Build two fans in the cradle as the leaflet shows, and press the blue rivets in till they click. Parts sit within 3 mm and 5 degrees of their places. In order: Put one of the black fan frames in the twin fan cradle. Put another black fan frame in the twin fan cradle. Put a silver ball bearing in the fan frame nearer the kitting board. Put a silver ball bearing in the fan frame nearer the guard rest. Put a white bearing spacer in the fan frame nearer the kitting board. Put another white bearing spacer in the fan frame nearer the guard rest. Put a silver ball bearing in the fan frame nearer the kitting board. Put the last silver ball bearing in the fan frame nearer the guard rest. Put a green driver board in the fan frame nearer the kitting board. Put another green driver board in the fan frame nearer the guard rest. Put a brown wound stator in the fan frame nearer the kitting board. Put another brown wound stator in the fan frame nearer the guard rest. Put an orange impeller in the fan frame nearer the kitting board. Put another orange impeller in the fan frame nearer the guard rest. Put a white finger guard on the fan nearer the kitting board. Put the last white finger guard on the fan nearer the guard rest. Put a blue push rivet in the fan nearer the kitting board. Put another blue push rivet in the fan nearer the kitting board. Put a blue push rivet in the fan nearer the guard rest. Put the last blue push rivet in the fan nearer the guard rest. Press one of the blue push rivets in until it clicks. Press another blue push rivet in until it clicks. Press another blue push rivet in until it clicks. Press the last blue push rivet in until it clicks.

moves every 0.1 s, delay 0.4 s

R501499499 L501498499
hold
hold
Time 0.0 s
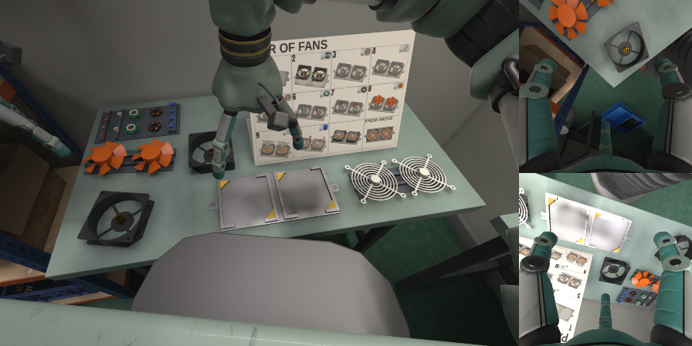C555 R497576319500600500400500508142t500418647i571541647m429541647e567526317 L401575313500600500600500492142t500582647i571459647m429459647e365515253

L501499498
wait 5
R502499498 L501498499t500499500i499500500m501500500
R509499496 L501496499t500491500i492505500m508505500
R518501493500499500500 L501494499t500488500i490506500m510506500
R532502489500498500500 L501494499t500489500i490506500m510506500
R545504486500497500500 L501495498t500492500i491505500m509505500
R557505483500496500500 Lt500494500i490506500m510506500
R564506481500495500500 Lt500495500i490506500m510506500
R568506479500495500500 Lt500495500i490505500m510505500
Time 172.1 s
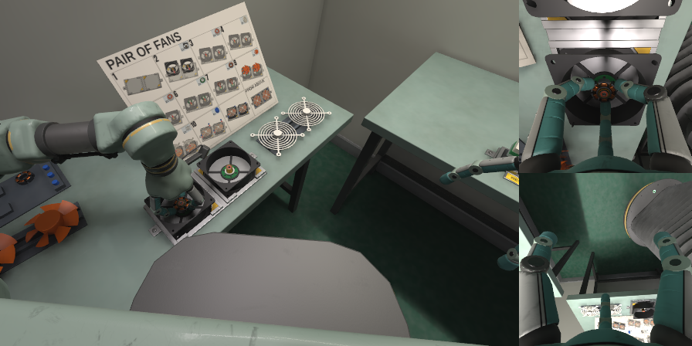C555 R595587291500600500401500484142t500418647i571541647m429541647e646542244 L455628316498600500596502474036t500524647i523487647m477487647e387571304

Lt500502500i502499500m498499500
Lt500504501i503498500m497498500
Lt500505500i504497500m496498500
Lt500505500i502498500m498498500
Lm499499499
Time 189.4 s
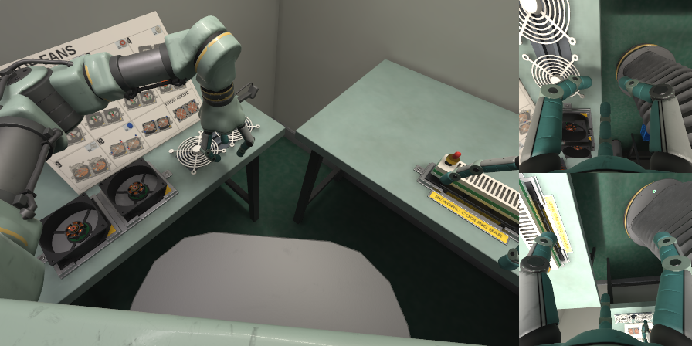C555 R595587291500600500401500484142t500418647i571541647m429541647e646542244 L482610343499600500597500475046t500531647i527484647m473484647e415561323

L453500483500497500500
L441500479500497500500
L434500476500497500500
L430501475500497500500e437500457
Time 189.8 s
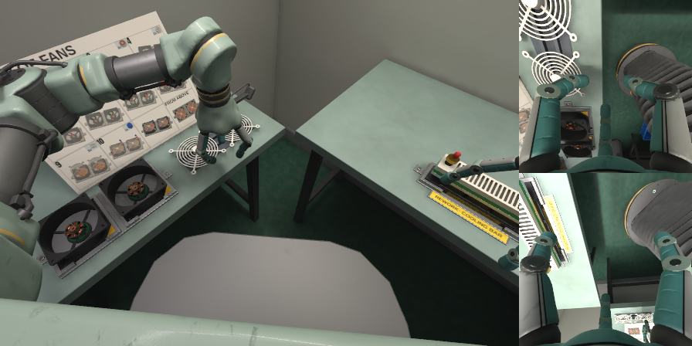C555 R595587291500600500401500484142t500418647i571541647m429541647e645542244 L478610341499600500597501476061t500539647i533481647m467481647e411561321

L428501474500496500500e439500452
L428501474500496500500e441499447
L428500474500496500500
L428500474500496500500
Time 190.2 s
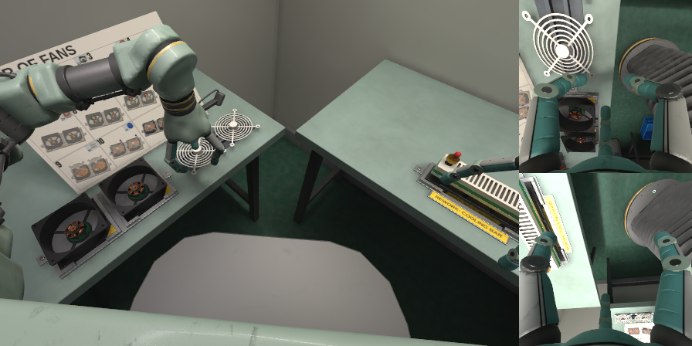C555 R595586291500600500401500484142t500418647i571541647m429541647e646542244 L460610335500600500598500479063t500540647i534480647m466480647e394561312

L428500474500496500500
L428501474499496500500
L428501474500496500500
L428501474500496500500
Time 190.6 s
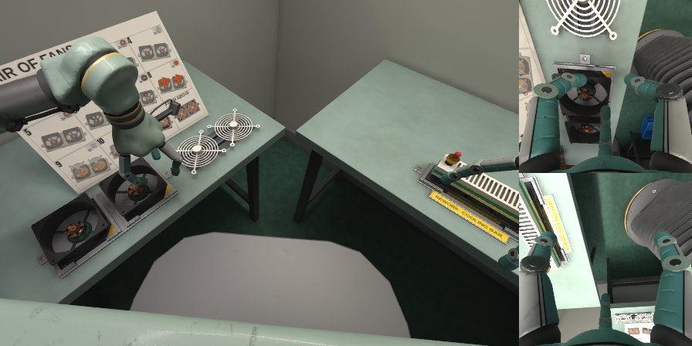C555 R595586291500600500401500484142t500418647i571541647m429541647e646542244 L438611328500600501599500483063t500540647i534480647m466480647e376560294

L428501474500496500500
L428500474500496501500
L429500474500496501500
L429500474500497501500
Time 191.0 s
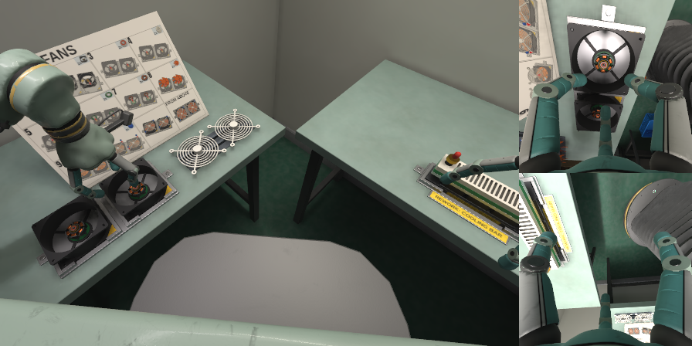C555 R596586291500600500401500484142t500418647i571541647m429541647e646542244 L417612320500600500599500488063t500540647i534480647m466480647e364556273

L428501474500496500500
L428501474500496500500
L428501474500496500500
L429500474500496500500
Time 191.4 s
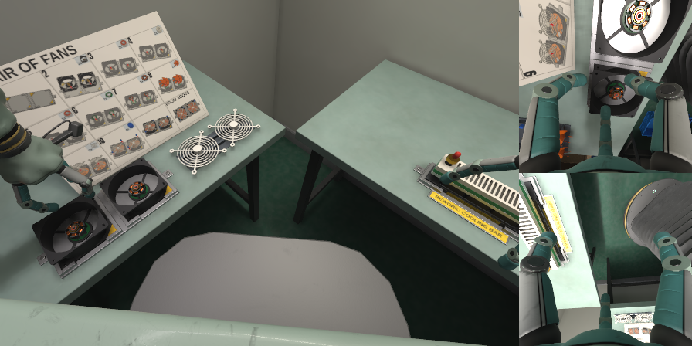C555 R596586291500600500401500484142t500418647i571541647m429541647e646542244 L395612313500600500600500492063t500540647i534480647m466480647e358550253

L429500474500496500500e502487465
L429500474500496501500e502492471
L428500474500496501500
L428500474
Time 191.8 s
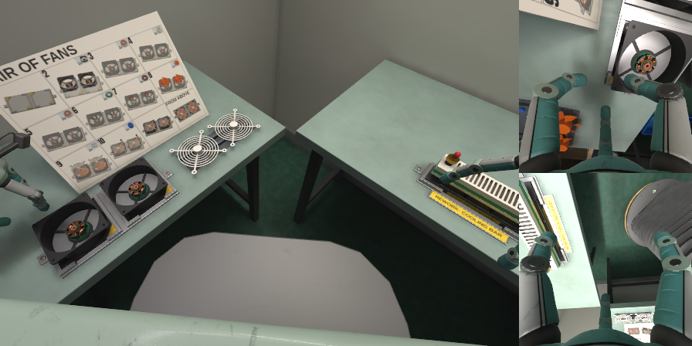C555 R596586291500600500401500484142t500418647i571541647m429541647e646542244 L370613304501600500600499496063t500540647i534480647m465480647e357544237

L429501474500496500500
L434502475
L440503477500496501500
L454507482
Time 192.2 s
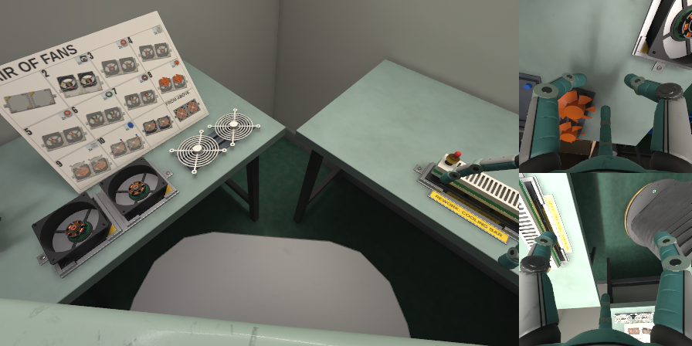C555 R596586291500600500401500484142t500418647i571541647m429541647e646542245 L351613298501600500600499500063t500540647i534480647m465480647e357541229

L468510488500498501500
L483509493
L492505496
hold
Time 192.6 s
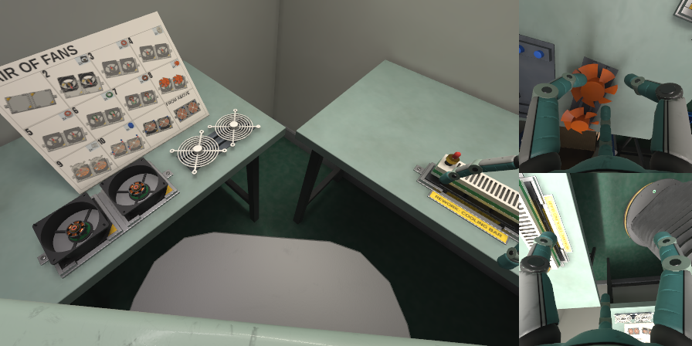C555 R596587291500600500401500484142t500418647i571541647m429541647e646542245 L332615291501600500600499503063t500540647i534480647m465480647e358540227

hold
hold
hold
hold
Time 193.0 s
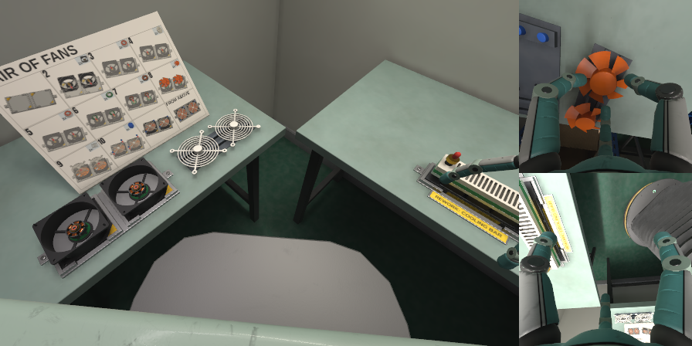C555 R596587291500600500401500484142t500418647i571541647m429541647e646542244 L328617289500600500600500504063t500540647i534480647m465480647e358540228

L501498499
L502498499e500504498
hold
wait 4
L502506498501499500500
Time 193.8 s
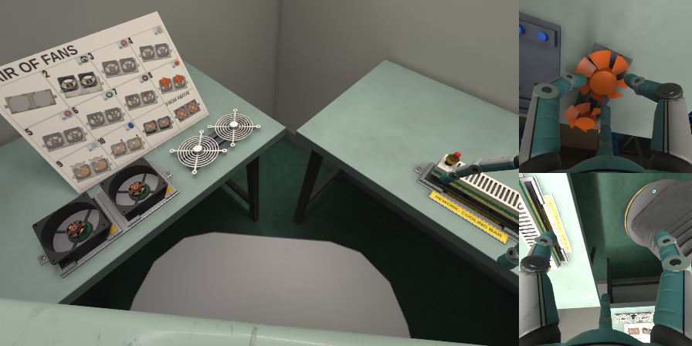C555 R596587291500600500401500484142t500418647i571541647m429541647e646542245 L328617289500600500600500504063t500540647i534480647m465480647e358541228

L503513497
L503519497
L502520498
L501518499
L500514499
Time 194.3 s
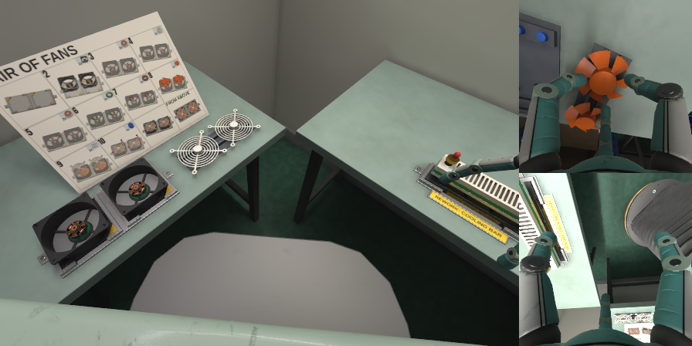C555 R596587291500600500401500484142t500418647i571541647m429541647e646542245 L328618289500600500600500504063t500540647i534480647m465480647e358542227

L501508499
hold
hold
L501500499
